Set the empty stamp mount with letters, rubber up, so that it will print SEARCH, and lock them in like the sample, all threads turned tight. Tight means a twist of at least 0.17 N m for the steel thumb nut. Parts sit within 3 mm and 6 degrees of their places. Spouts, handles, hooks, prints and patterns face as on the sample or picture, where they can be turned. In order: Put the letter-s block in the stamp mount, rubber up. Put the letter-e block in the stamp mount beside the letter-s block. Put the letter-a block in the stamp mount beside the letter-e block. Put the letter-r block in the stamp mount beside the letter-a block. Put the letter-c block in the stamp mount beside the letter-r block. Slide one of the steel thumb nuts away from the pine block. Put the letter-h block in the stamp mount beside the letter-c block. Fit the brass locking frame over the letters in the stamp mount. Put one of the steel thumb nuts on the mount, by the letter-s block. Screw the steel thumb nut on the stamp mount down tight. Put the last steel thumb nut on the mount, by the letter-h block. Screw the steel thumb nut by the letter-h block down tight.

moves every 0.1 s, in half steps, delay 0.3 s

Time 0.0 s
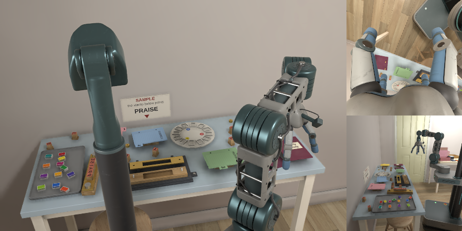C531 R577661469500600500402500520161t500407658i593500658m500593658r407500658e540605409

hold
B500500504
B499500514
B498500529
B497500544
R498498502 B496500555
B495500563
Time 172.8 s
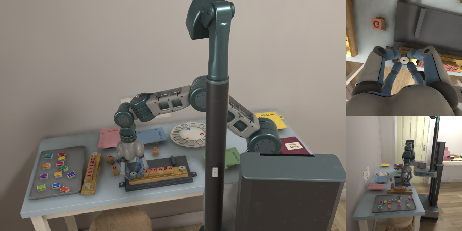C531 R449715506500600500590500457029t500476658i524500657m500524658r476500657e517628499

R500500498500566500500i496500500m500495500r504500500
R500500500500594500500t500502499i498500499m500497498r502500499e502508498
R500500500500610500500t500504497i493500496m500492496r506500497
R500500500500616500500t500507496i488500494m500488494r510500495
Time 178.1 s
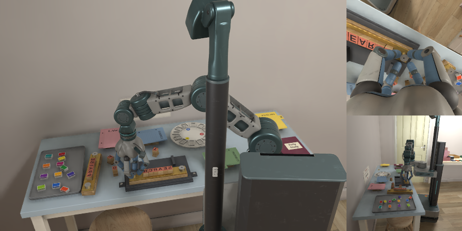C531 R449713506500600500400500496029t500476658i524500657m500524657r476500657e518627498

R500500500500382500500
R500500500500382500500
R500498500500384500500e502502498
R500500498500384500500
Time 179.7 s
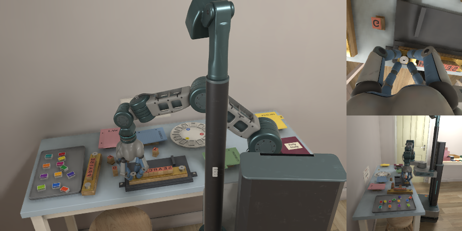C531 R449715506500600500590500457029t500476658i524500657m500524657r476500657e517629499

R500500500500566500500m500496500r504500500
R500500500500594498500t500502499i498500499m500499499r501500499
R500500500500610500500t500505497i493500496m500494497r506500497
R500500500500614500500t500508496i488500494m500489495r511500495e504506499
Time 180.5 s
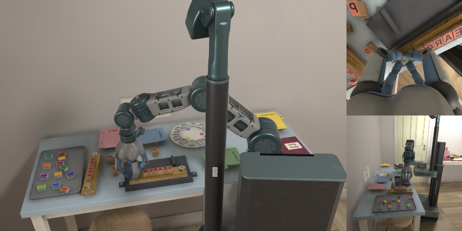C531 R449715506500600500526500403021t500481657i520500657m500520657r480500656e517629499

R500498500500616500500
R500498500500616500500e504506499
R500498500500616502500
R500498500500618502500
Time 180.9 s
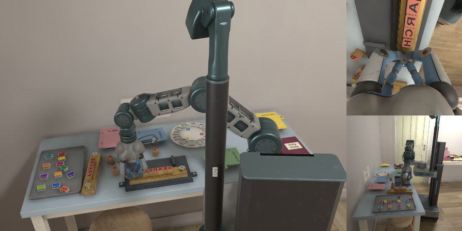C531 R449715506500600500444500417020t500481656i519500657m500520656r481500656e517628498

R500498500500618500500
R500498502500616500500
R500498502500616500500
R500498502500616502500e502504500
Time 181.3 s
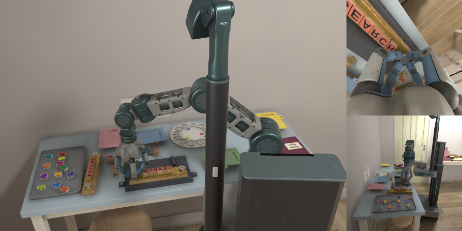C531 R449715506499600500401499488020t500481656i519500657m500520656r481500656e518629498

R500498502500616502500
R500498500500618502500
R500498500498618500500
R500498502500616500500e500504500
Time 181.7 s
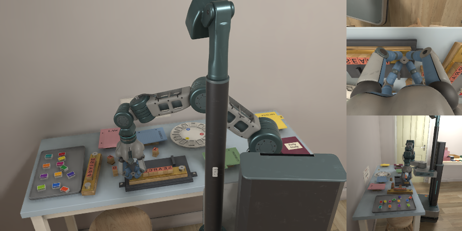C531 R449715506500600501425499566020t500481656i519500657m500519656r481500656e517629498

R500498502500616500500
R502498500500616502500
R500498500500616502500
R502498500500608500500
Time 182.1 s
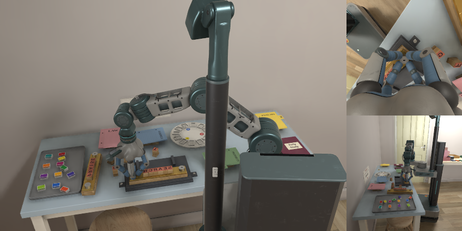C531 R449715506500600501511499599020t500481656i519500657m500520656r480500656e517630498

R500498500500580500500e504506499
R500498500500550500500
R502498500500524500500
Rt500506498i490500496m500492497r509500496
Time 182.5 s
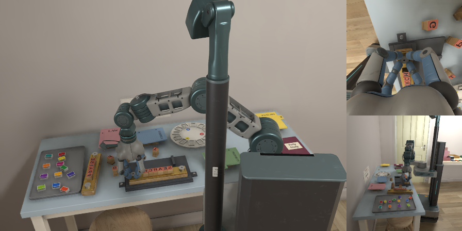C531 R449715506500600500574500567020t500481656i519500657m500520656r480500656e517629498

Rt500504499i492500497m500494498r507500497
Rm500494497
Rt500505498
R500496500500492500500t500503499i496500498m500497498r504500498
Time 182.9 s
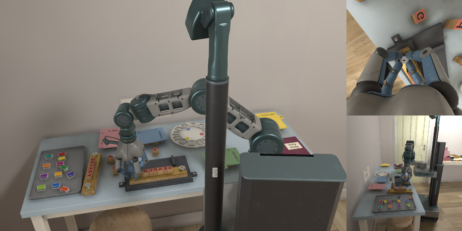C531 R449715506500600500588500548020t500481657i519500657m500520656r480500656e518630498

R500494500500480500500t500500499i500500499m500500501r501500500
R500490500500452500500t500498500i502500500m500502500r498500500
R500486500500420500500t500497500i503500500m500502500r497500500
R500488500500396500500t500497500
R500494500500386500500
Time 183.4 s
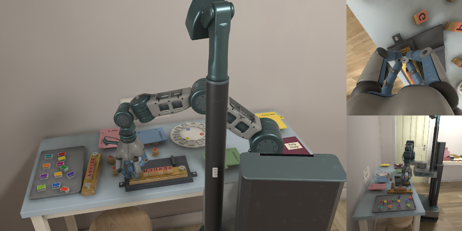C531 R449715506500600500582500557022t500480657i520500657m500521657r479500657e518630498

R500498500500384500500t500498500i502500500m500501500
R500500500500384500500e504506499
R500500500500384500500m500501501r499500501
R502500500500384500500m500501501
